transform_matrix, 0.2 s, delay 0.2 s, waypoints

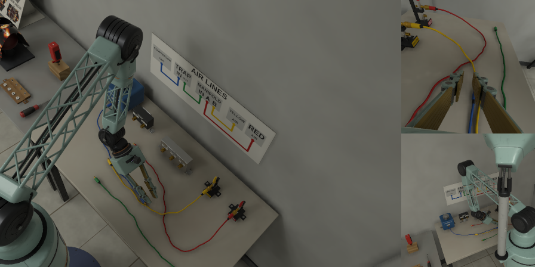R 534 -108 872, -1 -74 -67, -100 2 -1, 25. Base. Camera 46 -584 2455, 48 29 -83, 68 -72 14
matrix: -0.019 -1.000 -0.011 0.534 -0.675 0.021 -0.738 -0.108 0.738 -0.006 -0.675 0.872; gripper: 0.025
base: 0.000 0.000 0.000

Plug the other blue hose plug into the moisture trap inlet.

matrix: -0.015 -1.000 -0.015 0.535 -0.670 0.021 -0.742 -0.108 0.742 -0.001 -0.670 0.872
